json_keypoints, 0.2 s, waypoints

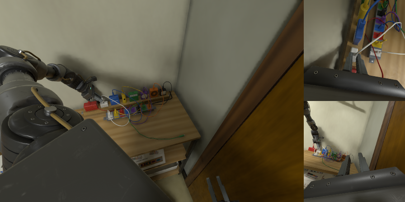R 360 -25 168, 50 78 38, 62 -63 48, 25. L 342 728 93, 43 -26 -86, -52 -86 0, 12. Base. Head 43 46. Camera 109 55 729, 51 47 -72, 68 -74 0
{"right": {"points": [300.2, -118.6, 122.4, 346.3, -10.9, 156.8, 374.0, -38.9, 178.2]}, "left": {"points": [289.8, 759.4, 196.6, 333.4, 714.9, 92.8, 349.8, 742.1, 92.9]}, "base": [0.0, 0.0, 0.000], "head": [0.743, 0.805]}

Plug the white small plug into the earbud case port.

{"right": {"points": [300.0, -119.1, 122.9, 346.1, -11.3, 156.9, 373.9, -39.2, 178.3]}, "left": {"points": [290.3, 759.7, 188.5, 336.9, 720.2, 84.8, 347.3, 737.3, 84.8]}, "base": [0.0, 0.0, -0.001]}
